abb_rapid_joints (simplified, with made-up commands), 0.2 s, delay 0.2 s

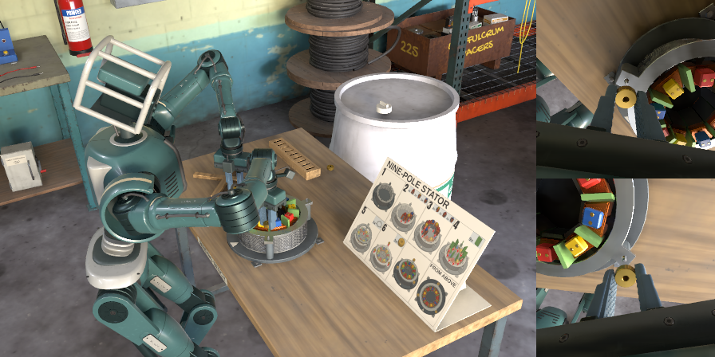R joints 110 35 -104 115 -77 81 -144, 388 -109 142, 1 0 -100, 66 -75 1, 24. L joints 122 35 -113 131 108 -71 150, 310 105 140, 0 0 -100, 89 -47 0, 24. Torso joints 382. Base. Camera 279 -1450 1130, 7 85 -53, 99 -12 -5
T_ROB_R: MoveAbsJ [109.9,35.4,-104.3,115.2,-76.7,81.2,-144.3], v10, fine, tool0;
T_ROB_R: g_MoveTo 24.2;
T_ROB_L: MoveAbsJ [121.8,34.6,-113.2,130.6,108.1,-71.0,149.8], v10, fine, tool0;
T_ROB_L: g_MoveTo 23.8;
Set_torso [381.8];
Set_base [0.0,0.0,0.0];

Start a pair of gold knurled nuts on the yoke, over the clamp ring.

T_ROB_R: MoveAbsJ [109.9,35.5,-104.3,115.2,-76.7,81.2,-144.2], v10, fine, tool0;
T_ROB_R: g_MoveTo 0.0;
T_ROB_L: MoveAbsJ [121.1,34.2,-113.7,130.6,107.1,-70.4,150.2], v30, fine, tool0;
T_ROB_L: g_MoveTo 0.5;
